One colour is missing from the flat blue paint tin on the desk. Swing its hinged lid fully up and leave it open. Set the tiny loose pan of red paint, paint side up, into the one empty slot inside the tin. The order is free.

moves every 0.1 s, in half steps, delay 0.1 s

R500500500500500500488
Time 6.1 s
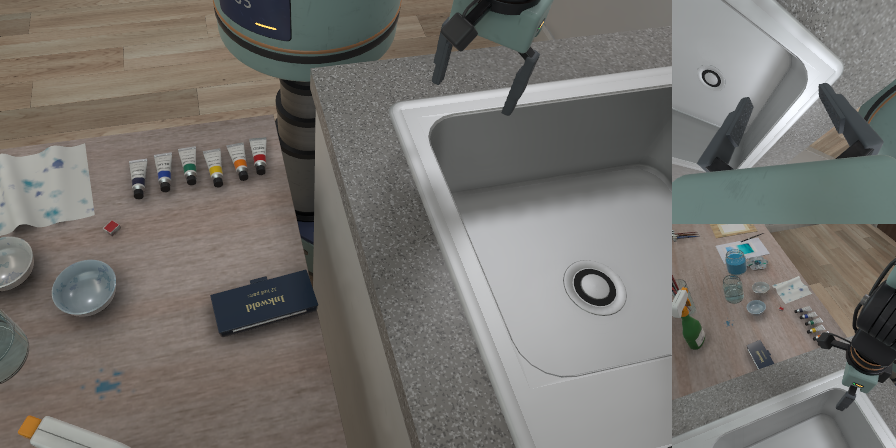C556 R543612371500600500416500555080e510475416

R493494498497502497500
R480488494493506493476
R452492485486514486500
R415510476479520481467
R387530467475522477500
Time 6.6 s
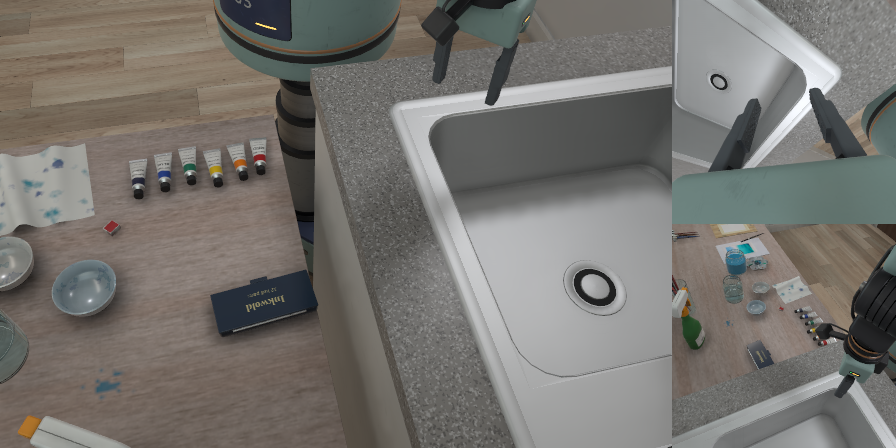C556 R536612369507600493420510560044e505473418

R376546464475522477500
R377552466475522477488
R382554467476522478500
R384554467476522478500
R382562464475524477500e338568451
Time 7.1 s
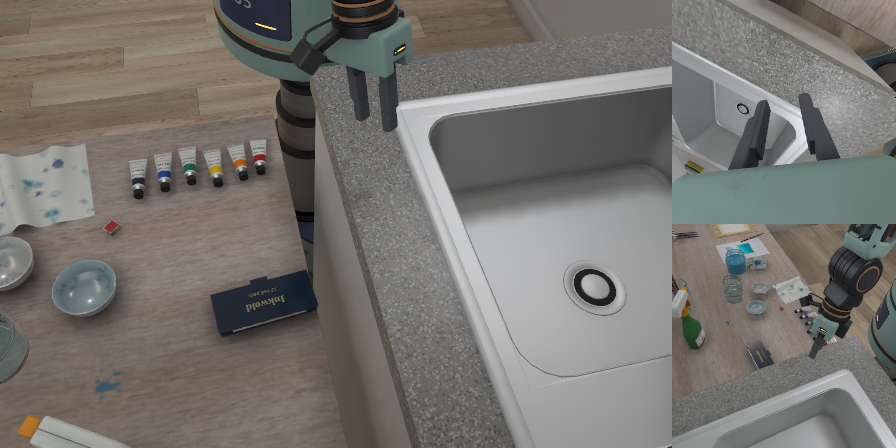C556 R510623361520594473435533568032e479478408

R380570460473524476500e325588455
R383582457472524474500e317612461
R390592453471524473500e317634469
R403604449471526473500
R420614447472526474500
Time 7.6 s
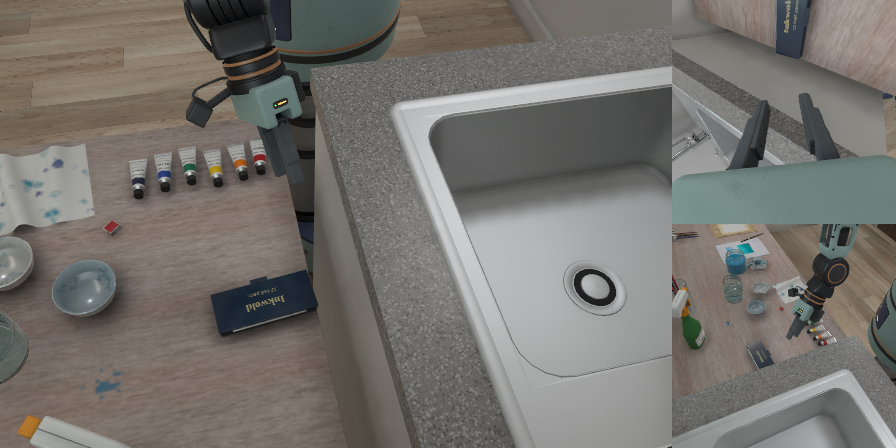C556 R485641352530582451456558569032e441503400

R444614448472526474500
R467606454473524476500
R485582464478520480500
R496556476483514486500
R502530487490508490500
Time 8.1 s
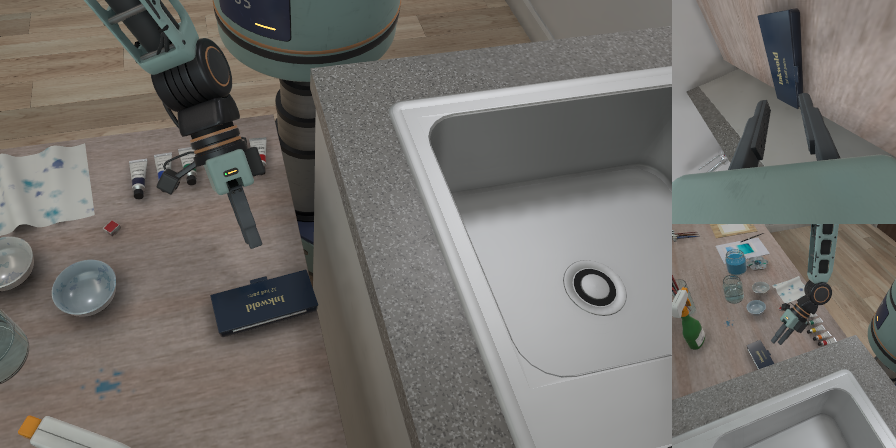C556 R477661342533566432478575562032e420536399

R501514496496504496500
R501504499
hold
hold
hold
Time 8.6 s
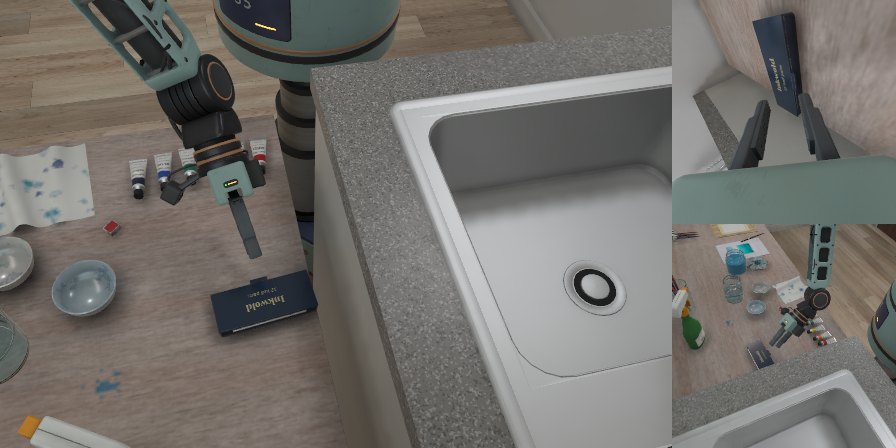C556 R477663341533564430481577561032e419540398

hold
R501498504
R501500501
R503500500
hold
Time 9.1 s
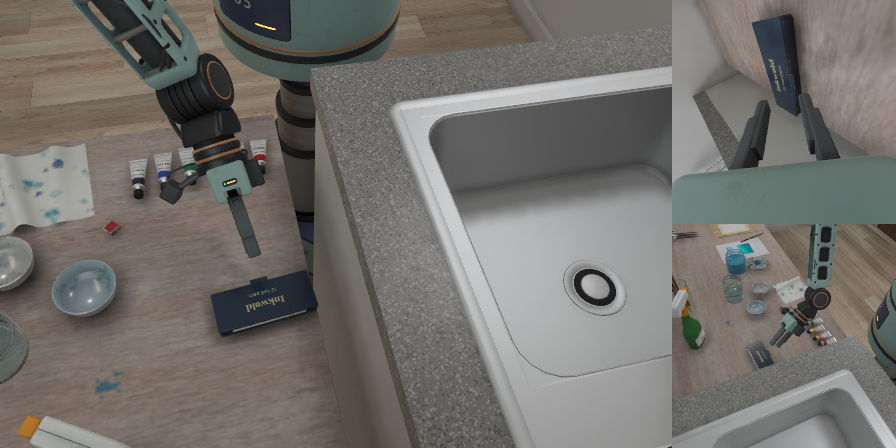C556 R477663342533564430481577561032e418540399

hold
R501498501
R499500499
R497506494
R503520486
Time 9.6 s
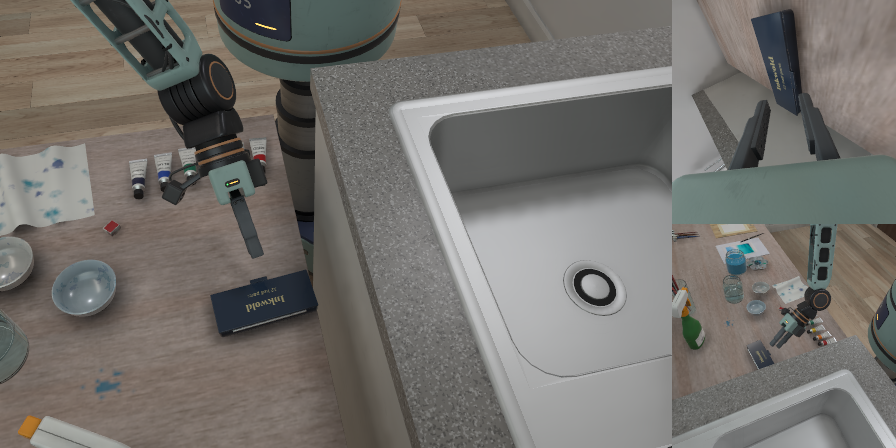C556 R478663341533564431481577561032e419540399

R505530479
R506532475
R506526477
R506520480e512520486
R507514482e514514486
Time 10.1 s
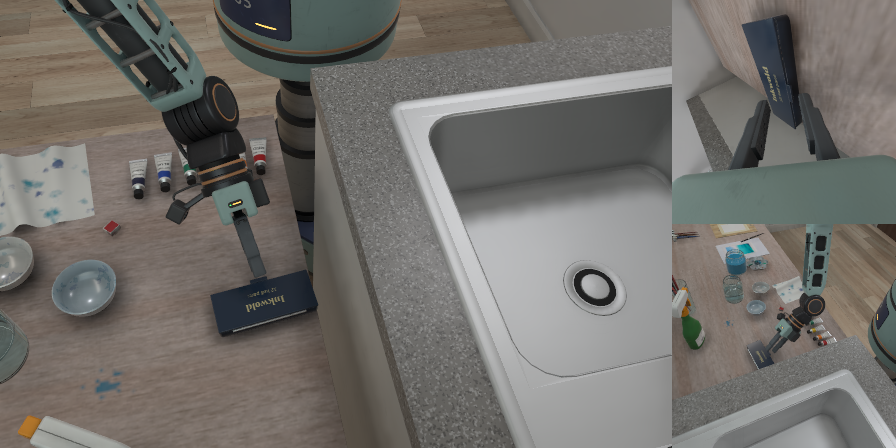C556 R479670336533564430481577561032e420546396

R507508485e511508489
R504504487e507504493
R502500490e506500494
R500496494
R500490497
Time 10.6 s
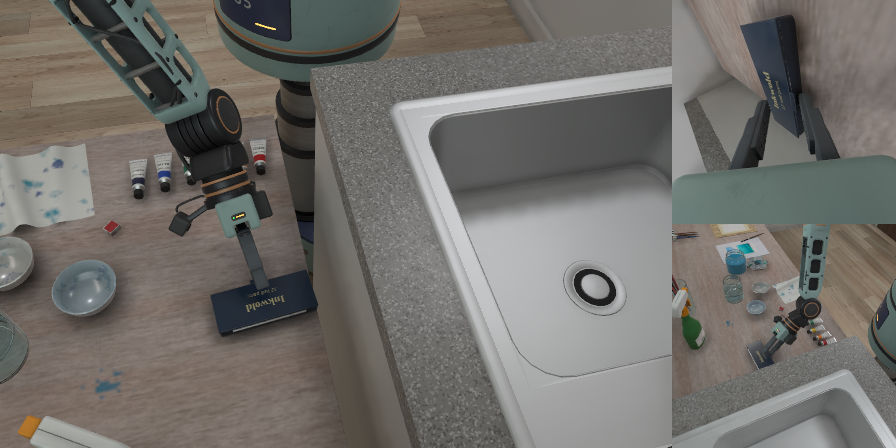C556 R480670334533564431481577561032e422547394

R501482499
R501476499
R501470499
R501464496
R503458492
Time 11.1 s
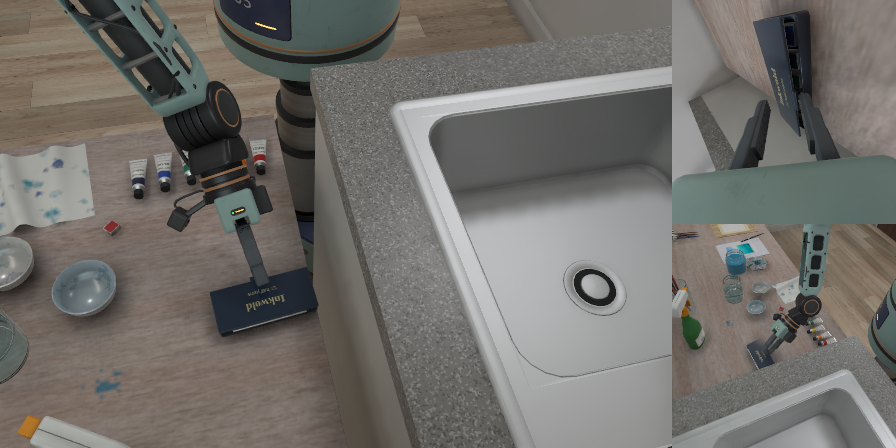C556 R480664333533564431481577561032e423542395

R506456486
R509460477507498502500
R509466472517500506500
R509472466528500509500
R512476463532500510500
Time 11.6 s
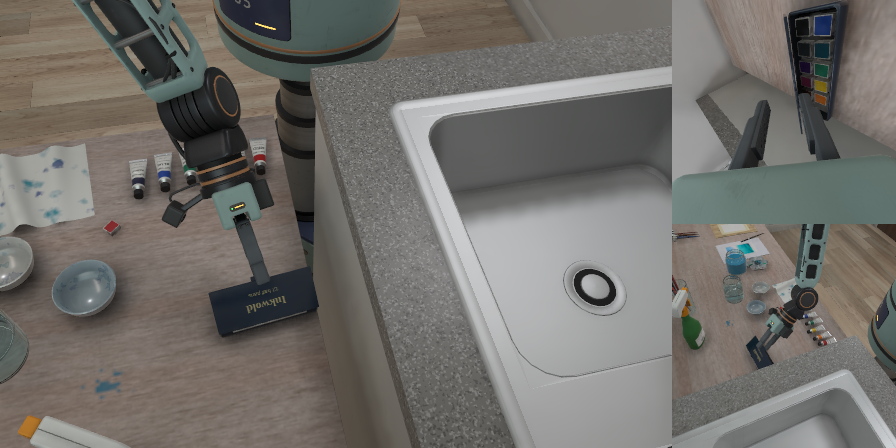C556 R482657328531572438478569569032e429531393

R513482462535500510500
R513488459537500512500
R515494458537500512500
R515502455537500512500
R515508458534500512500
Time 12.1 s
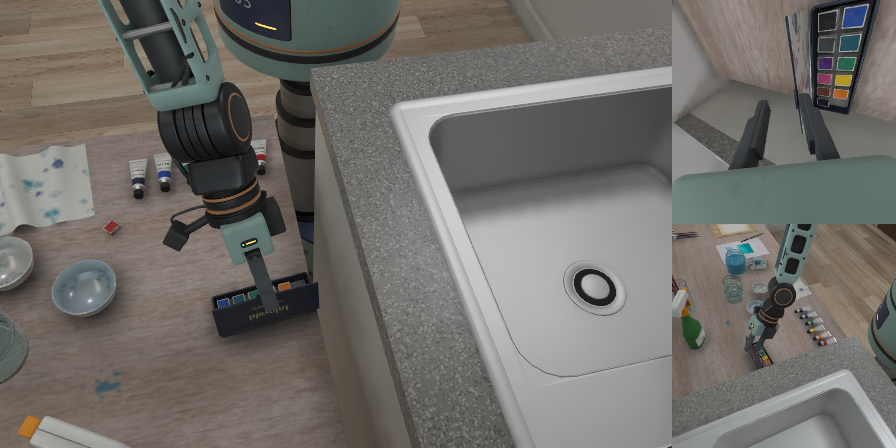C556 R484656320525587457474548583032e448520386

R513514462532500510500
R512518469530500510500
R507518476525500509500
R506516483518500507500
R503510489513500504500
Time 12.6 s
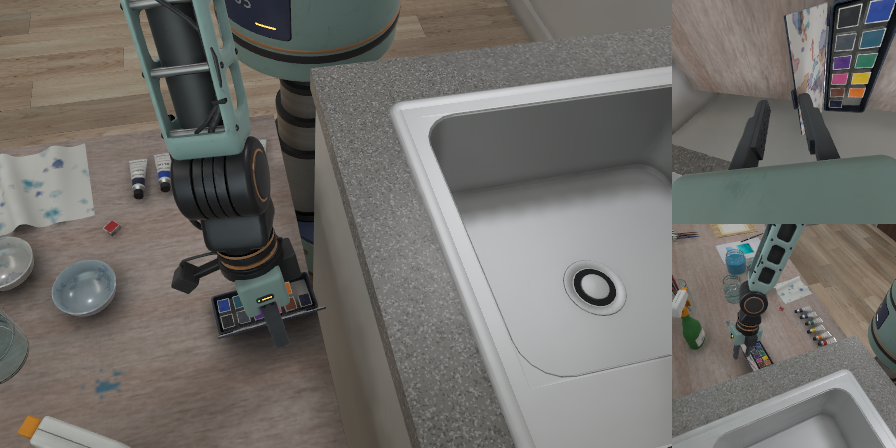C556 R487659313519595477471528591032e463523379

R501502496
R499494501504500501500
R499492504
hold
hold
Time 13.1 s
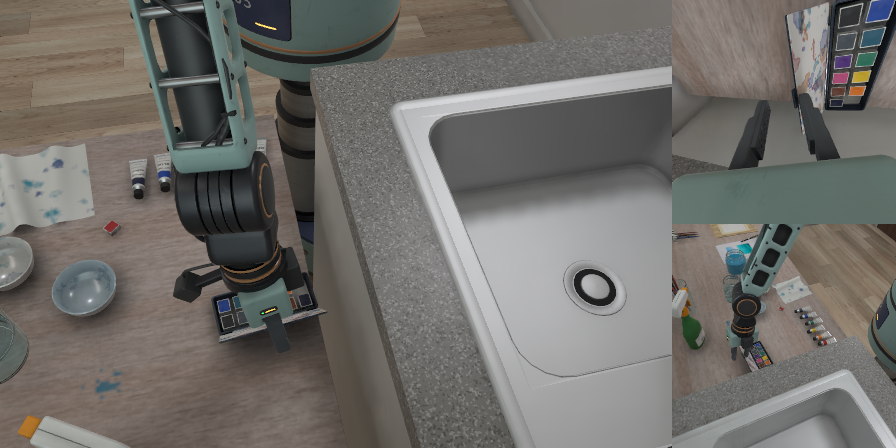C556 R487659313517596480470524592032e465524378

R500498500
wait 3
R486496511500496503500
R469494525501490504497
R438496549504480507500
R411502569506474509500
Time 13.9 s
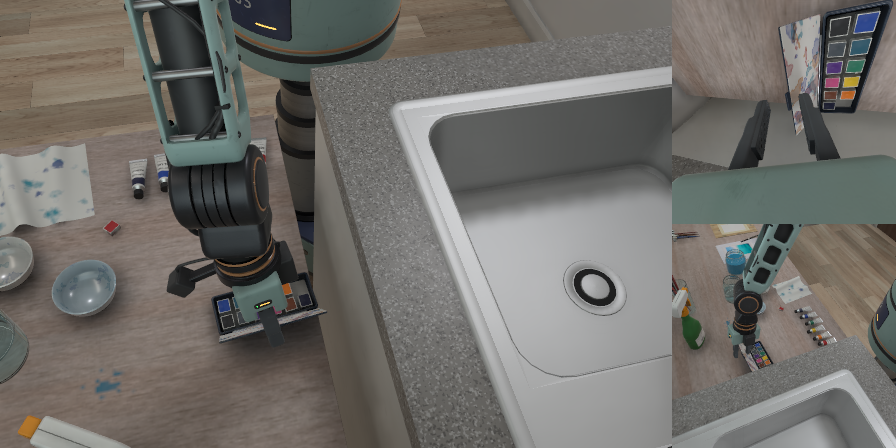C556 R482658316516597482465523591032e462522380

R391508586507470510496
R381510593507470510500
R378512596508470511500e419488540
R378514596508470511500
R378516596508470511496
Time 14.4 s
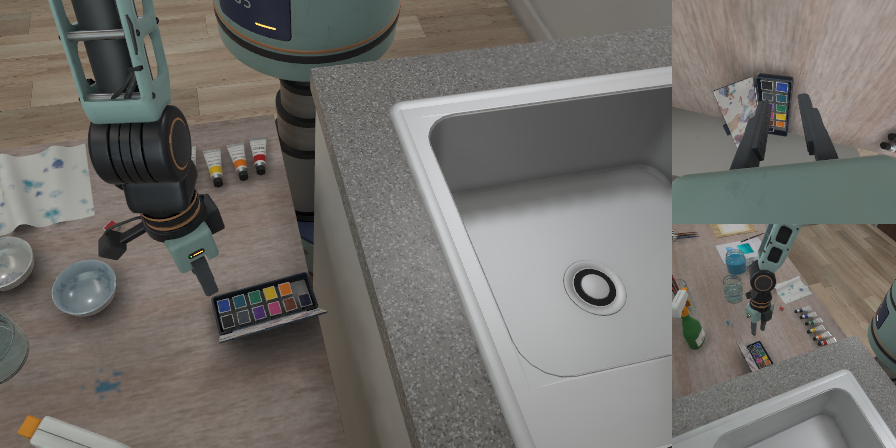C556 R457661336512599490444515581028e445518388

R377518594508470511500
R377522594507470513500
R380528592507470513500
R393534585507470510500
R407538574507472510500
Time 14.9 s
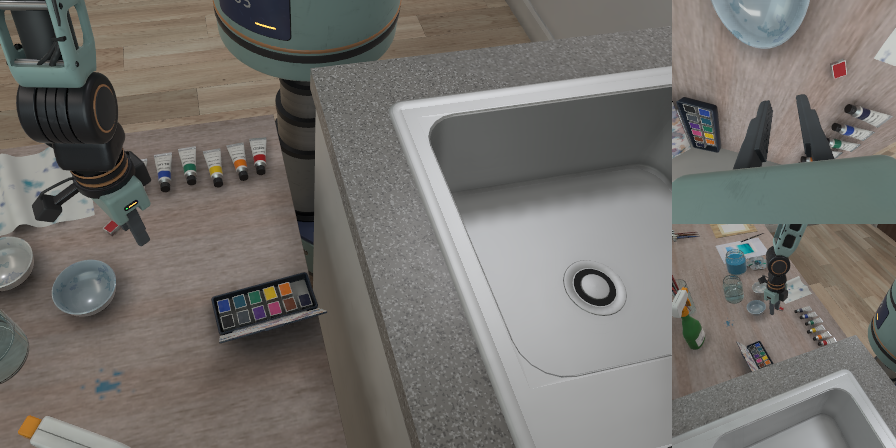C556 R431666355504600497426505567026e431519396

R436538551506476509500
R461532529504482507500
R484522513
R496510507
R501500504500498503500
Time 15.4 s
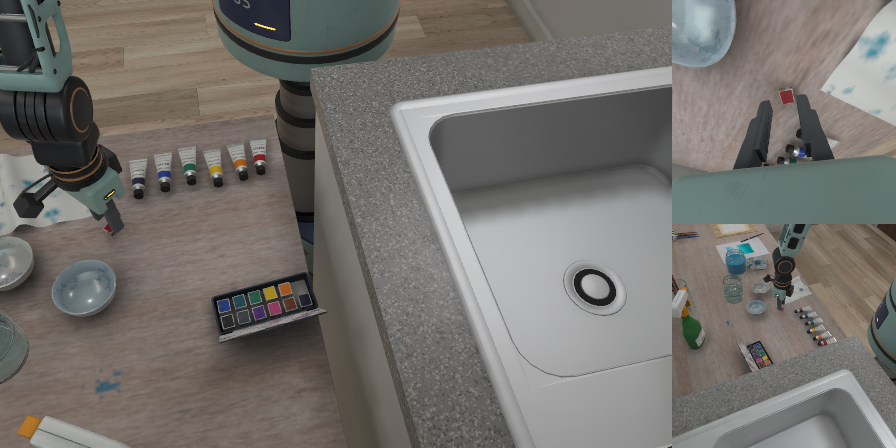C556 R422672362501600500418501557026e428524396

R500500503
R497498500
hold
R497498500
R499504499
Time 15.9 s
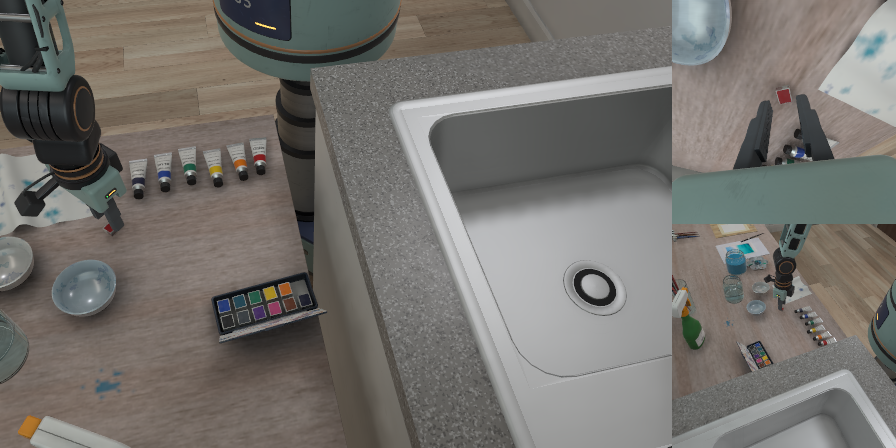C556 R422672363500600500418500557026e429524396

R497518497500498500500
R499526499500496500500
R500526500
R501518499
R501510499
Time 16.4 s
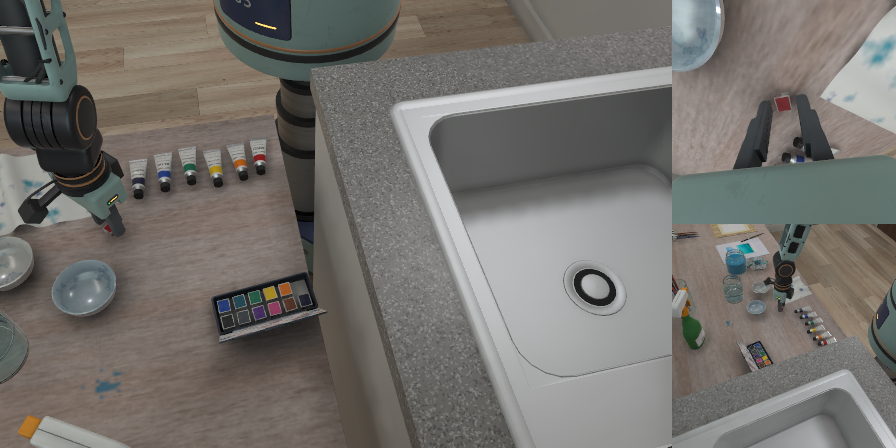C556 R421677362500600500417500556026e428528394

hold
hold
hold
R499500501500500500486
hold
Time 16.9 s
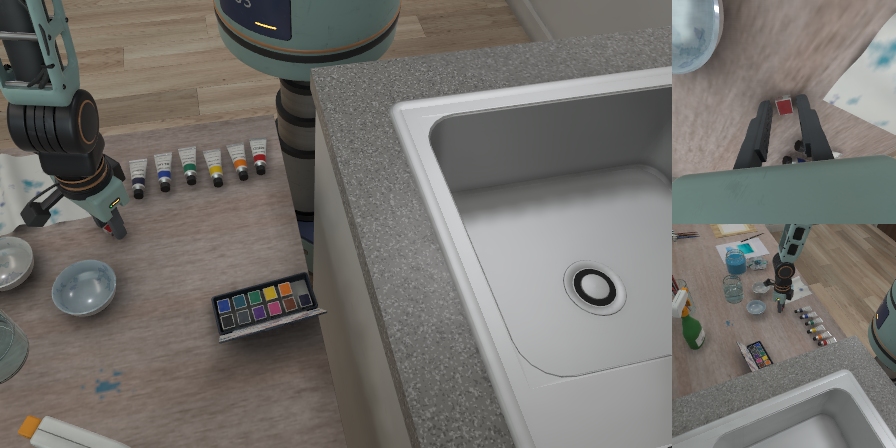C556 R421677362500600500417500556026e428528394

hold
R501498501
hold
R501498501500500500495
hold
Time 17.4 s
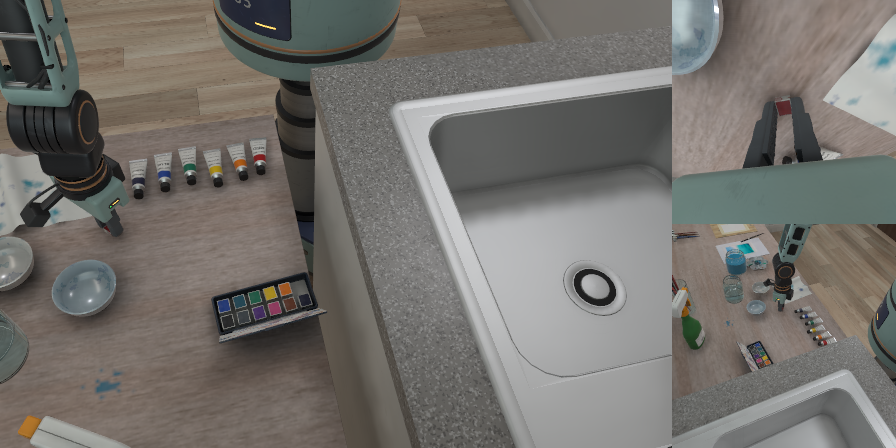C556 R421677362500600500417500556015e428528394

hold
R500500500
R501498499
R511488497
R527478493
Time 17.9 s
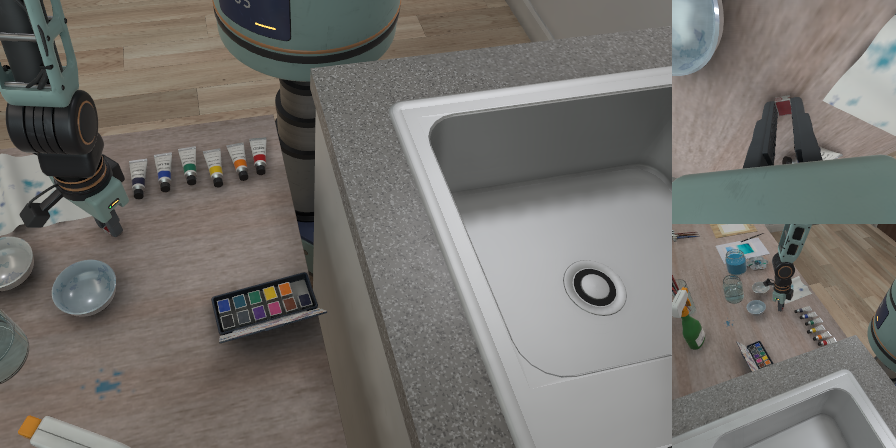C556 R422677362500600500417500556015e428528394

R558468482500490500500
R591466470500478500500
R618468458500462500500e571470467
R632472455500450500500e577476464
R635476455500442500500
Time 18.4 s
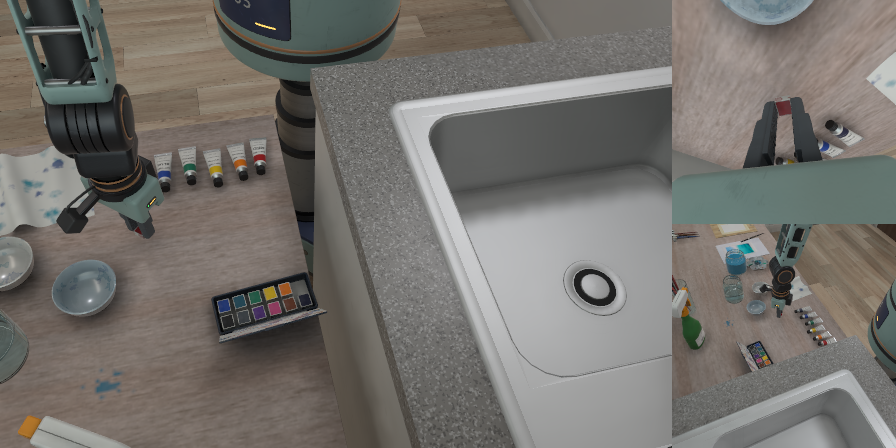C556 R441670355500600500408500539015e441521388

R636480454501440499500
R636484454501440499500
R638484455500440500500
R636488457500440500500
R632494455500442500500
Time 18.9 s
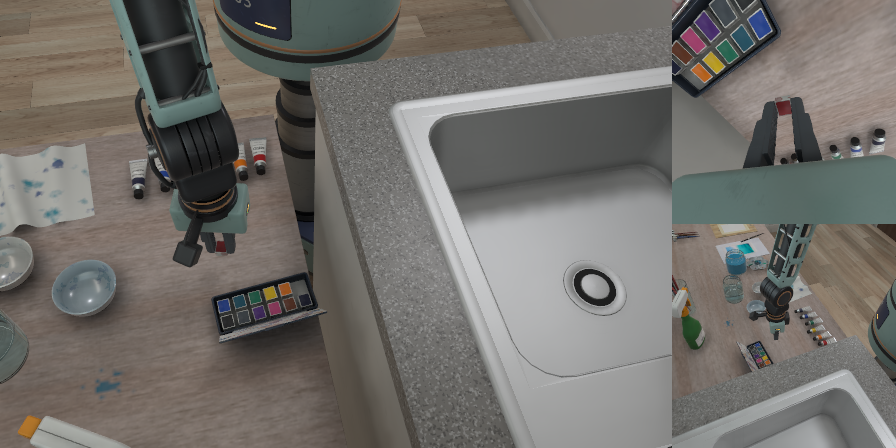C556 R471667346500600500400500495015e458520382

R621506458500452500500
R604514463499464499500
R575522474499480499500
R543524484
R520518495
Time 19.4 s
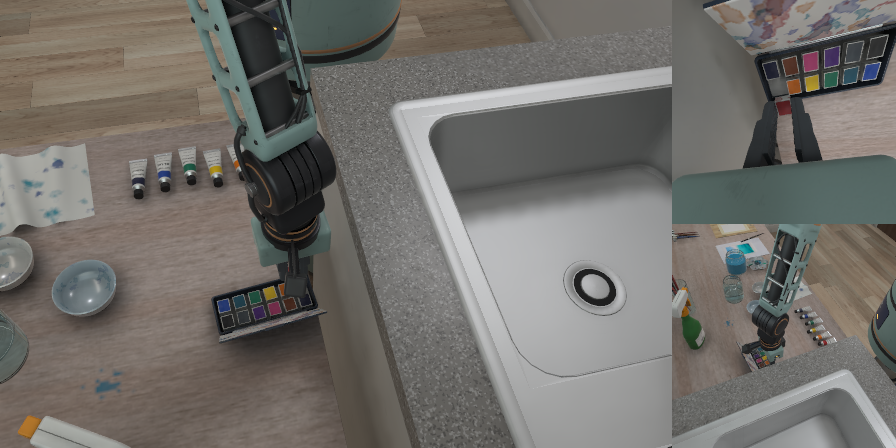C556 R491670339500600500405500470015e469526376

hold
hold
hold
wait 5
R501504501500498500500
R501508501
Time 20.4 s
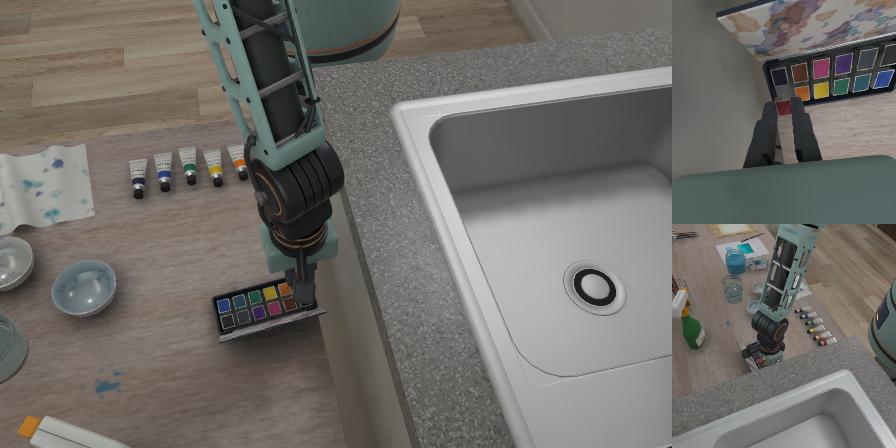C556 R492671338500600500405500470015e470527376

R501512501
R501514501
R501512501
R500508500500500500510
R500504500500500500504
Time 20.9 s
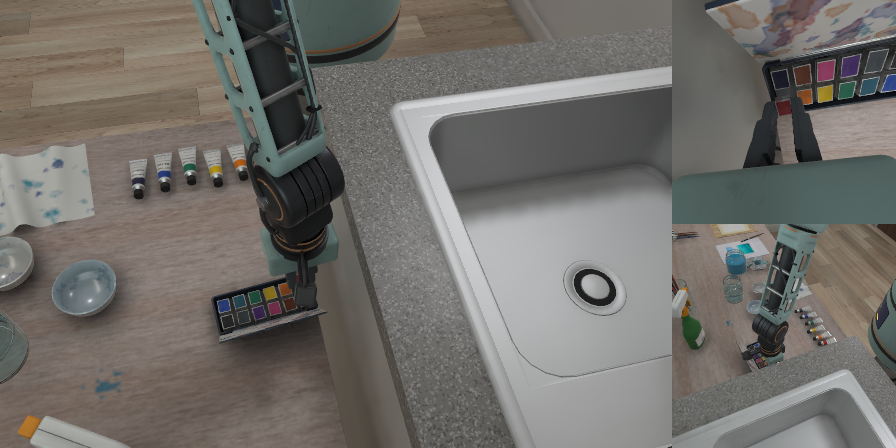C556 R492674338500600500405500469015e471529375

hold
hold
hold
hold
hold
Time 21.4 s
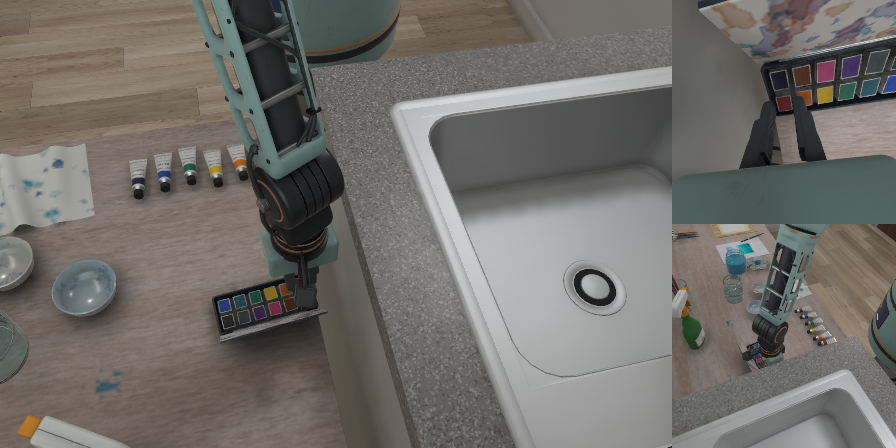C556 R492674338500600500405500469019e471530375

R500498500
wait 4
R500484500
R496468501
R486436500e477450522
R472414502500500500527e463432533
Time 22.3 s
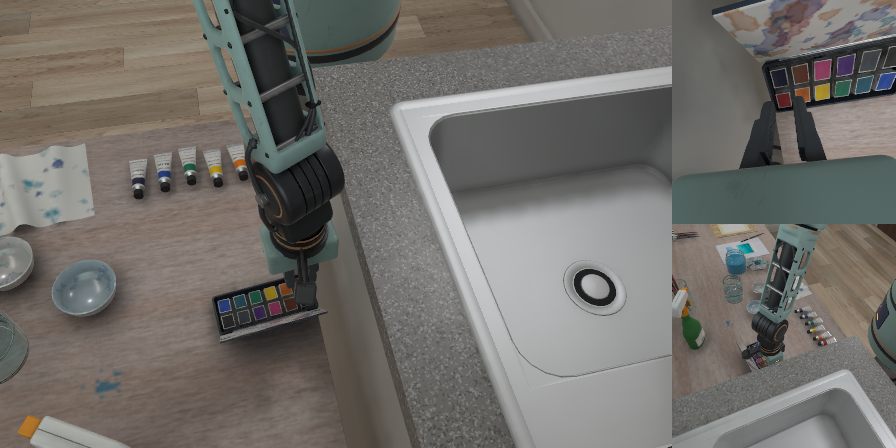C556 R491670338500600500405500469019e469526377

R458396502e448422545
R448392504500500500540e443420550
R445400503500500500540e444430552
R448414504500500500540e451440547
R462436504501500501520e464458538
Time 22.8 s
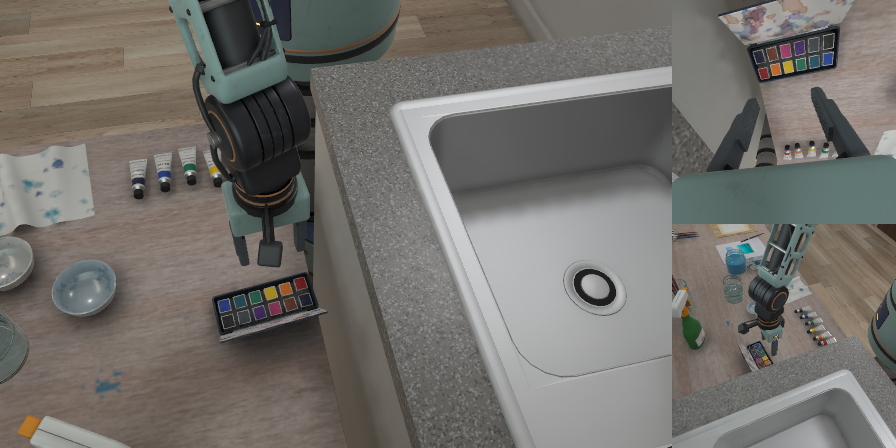C556 R481648339500600500405500470074e458509387

R473456501e477472525
R484476501e488486514
hold
hold
hold
